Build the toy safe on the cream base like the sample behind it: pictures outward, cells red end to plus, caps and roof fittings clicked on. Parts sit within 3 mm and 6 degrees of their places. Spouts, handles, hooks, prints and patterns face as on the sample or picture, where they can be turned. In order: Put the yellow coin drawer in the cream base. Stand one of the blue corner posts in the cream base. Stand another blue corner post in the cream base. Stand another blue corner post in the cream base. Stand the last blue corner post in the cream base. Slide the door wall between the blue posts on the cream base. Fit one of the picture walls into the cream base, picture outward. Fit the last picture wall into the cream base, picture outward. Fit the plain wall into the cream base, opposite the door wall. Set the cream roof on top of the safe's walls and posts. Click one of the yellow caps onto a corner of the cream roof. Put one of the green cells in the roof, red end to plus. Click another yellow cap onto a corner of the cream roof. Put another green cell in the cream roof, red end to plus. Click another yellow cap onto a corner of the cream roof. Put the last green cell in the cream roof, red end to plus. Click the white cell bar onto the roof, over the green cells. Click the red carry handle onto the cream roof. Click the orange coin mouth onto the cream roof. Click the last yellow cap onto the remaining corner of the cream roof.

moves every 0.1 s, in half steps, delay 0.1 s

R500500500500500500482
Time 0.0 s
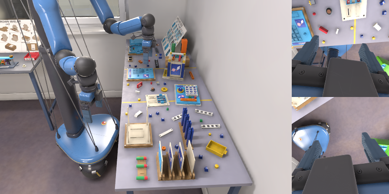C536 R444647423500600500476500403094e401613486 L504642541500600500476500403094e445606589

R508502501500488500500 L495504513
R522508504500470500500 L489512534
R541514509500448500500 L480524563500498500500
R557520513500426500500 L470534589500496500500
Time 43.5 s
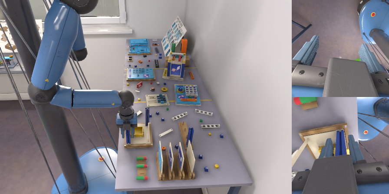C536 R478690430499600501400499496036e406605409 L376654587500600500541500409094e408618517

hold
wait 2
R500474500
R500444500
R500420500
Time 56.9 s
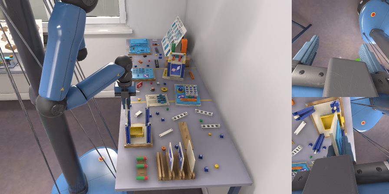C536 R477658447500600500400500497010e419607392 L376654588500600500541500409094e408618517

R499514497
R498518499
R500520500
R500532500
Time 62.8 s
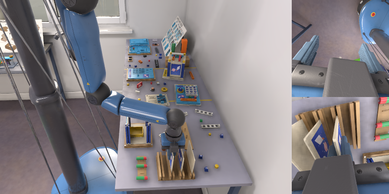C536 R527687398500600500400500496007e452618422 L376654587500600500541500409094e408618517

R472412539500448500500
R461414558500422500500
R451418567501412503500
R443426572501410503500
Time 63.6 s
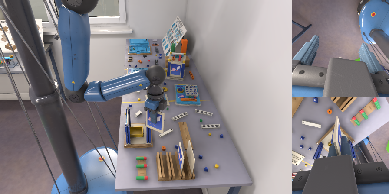C536 R507654423501600500455500411007e429615422 L376654588500600500541500409094e408618517

R425520540502436501500
R448524523502458501500
R475516510502480501500
R492506503
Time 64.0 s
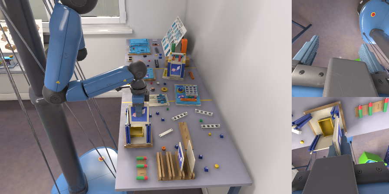C536 R491657432500600499501499400007e414610413 L376654588500600500541500409094e408618517

hold
hold
R500510500500498500500
R500520500
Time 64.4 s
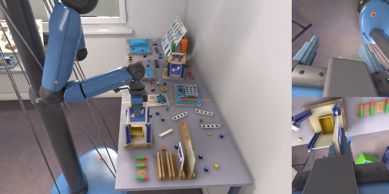C536 R490658432500600500504500400007e413609412 L376654588500600500541500409094e408618517

R498522499
R500522500
R500538500
R500560500
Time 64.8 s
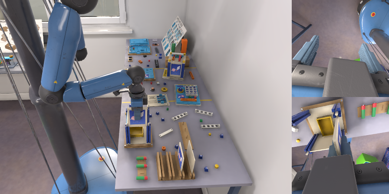C536 R490663432500600500504500400007e413609412 L376654587500600500541500409094e408618517

R500580500
R500590500
R500582500
R500562500
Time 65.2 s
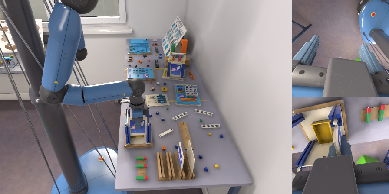C536 R490682432500600500504500400007e414610413 L376654588500600500541500409094e408618517

R500540500
R500522500500500500519
R500510500
R500506500
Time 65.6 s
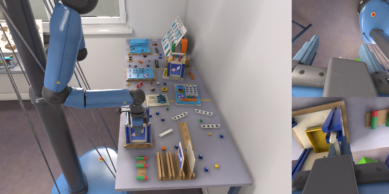C536 R490689432500600500504500400007e415610413 L376654588500600500541500409094e408618517

hold
hold
hold
hold
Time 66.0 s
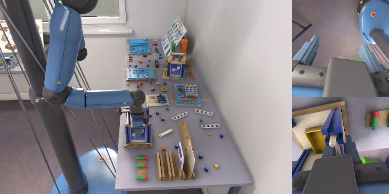C536 R490690432500600500504500400026e416610413 L376654587500600500541500409094e408618517

hold
hold
R500472500
R500444500
R498420499
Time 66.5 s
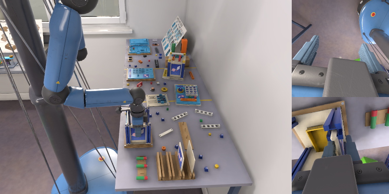C536 R490686432500600500504500400026e415610413 L376654588500600500541500409094e408618517

R500408500
R504420500500490500500
R517442496500476500500
R544456485499452502500
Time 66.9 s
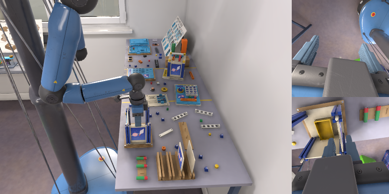C536 R491668432501600500510500401026e413609412 L376654588500600500541500409094e408618517

R573466472499428502500
R594486456500420500500
R601506442500418500500
R599518431497418501500
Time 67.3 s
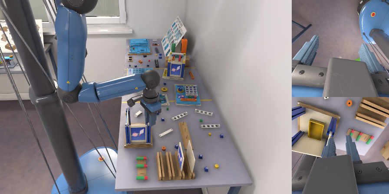C536 R508663425500600501559501419026e426614420 L376654588500600500541500409094e408618517

R596526423498416499500
R593532418498416499500
R588534416498416499500
R572530429498428499500
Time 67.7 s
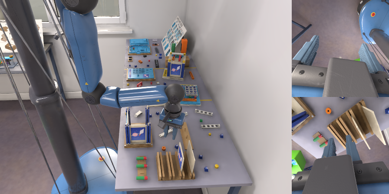C536 R529669408499600500595501470026e448618423 L376654588500600500541500409094e408618517

R550522448498446499500
R526512471499468497500
R508504490
hold
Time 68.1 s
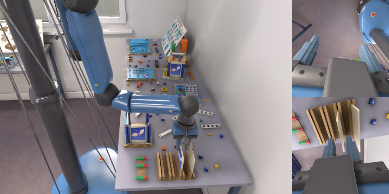C536 R538673398500600500600500504026e461617419 L376654587500600500541500409094e408618517

hold
R499526502
R502554501
R502572501
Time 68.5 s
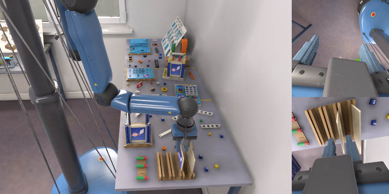C536 R538677398500600500600500504026e461617419 L376654588500600500541500409094e408618517

R500574500
R498556499500500500500
R498532499500500500474
R500514500
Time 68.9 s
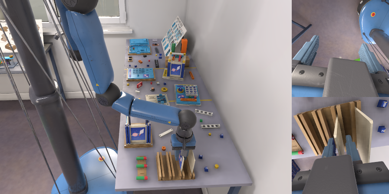C536 R538691398500600500600500504026e462617419 L376654587500600500541500409094e408618517

R500506500
hold
hold
hold
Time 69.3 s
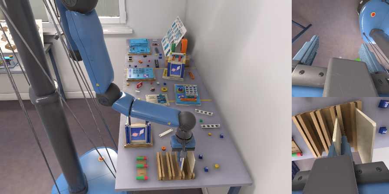C536 R538692398500600500600500504007e463617419 L376654588500600500541500409094e408618517

hold
hold
R499476502
R497450501
R493432506500506500500
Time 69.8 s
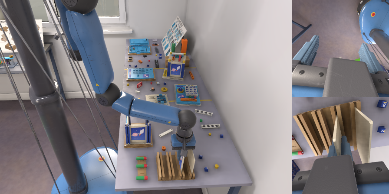C536 R538687398500600500600500504007e462617419 L376654587500600500541500409094e408618517

R485422516500514500500
R467416537500534500500
R446418557502554501500
R434424571502564501500
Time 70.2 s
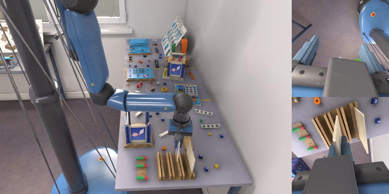C536 R533671404501600499599499485007e456618421 L376654587500600500541500409094e408618517

R429432580501566503500
R425442585501566503500
R424452587502566501500
R423464591502562501500
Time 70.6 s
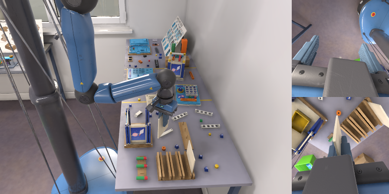C536 R517657421500600499580499439007e441617422 L376654588500600500541500409094e408618517

R423474595502560501500
R429484597502560501500
R435494597502560501500
R442508598502558501500
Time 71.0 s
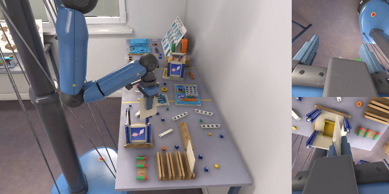C536 R501652442500600499544499410007e430615415 L376654588500600500541500409094e408618517

R446522597502558501500
R459526581502546501500
R472524556502530501500
R484518530502516501500
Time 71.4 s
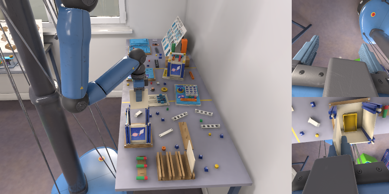C536 R490656460500600499509499400007e434615407 L376654587500600500541500409094e408618517

R494508511502506501500
hold
hold
R497506501
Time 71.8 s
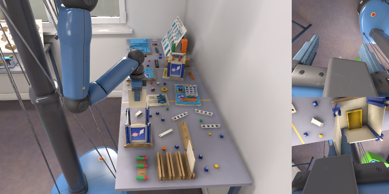C536 R489658463500600500504500400007e435615406 L376654587500600500541500409094e408618517

R497516501502500501500
R497520501
R498522499
R500540500
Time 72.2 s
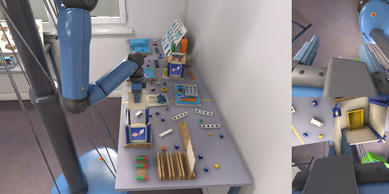C536 R489661463500600500504500400007e435615405 L376654588500600500541500409094e408618517

R500562500
R500580500
R500590500
R500580500
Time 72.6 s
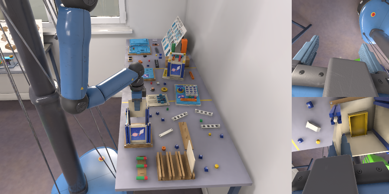C536 R489679463499600500504500400007e434615405 L376654587500600500541500409094e408618517

R500560500
R500538500
R500522500500500500519
R500512500
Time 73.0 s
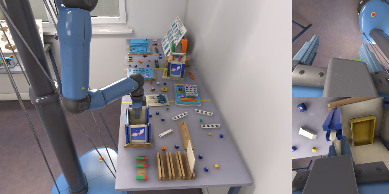C536 R489689463499600500504500400007e435615406 L376654588500600500541500409094e408618517

hold
hold
hold
R500500500
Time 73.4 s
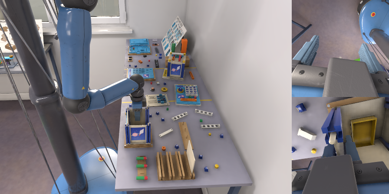C536 R489690463499600500504500400026e435615406 L376654588500600500541500409094e408618517

hold
hold
hold
R500474500
R500446500
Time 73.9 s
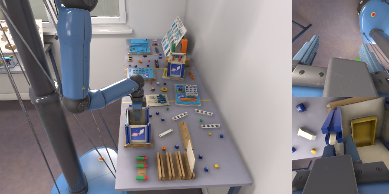C536 R489690463499600500504500400026e435615406 L376654587500600500541500409094e408618517

R500422500
R500410500500502500500
R503422497500506500500
R511442489500514500500
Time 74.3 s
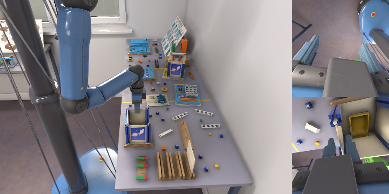C536 R489672463500600501503501400026e434614405 L376654588500600500541500409094e408618517

R532452465499536502500
R557458440499556502500
R575478421498564499500
R586498409498564499500
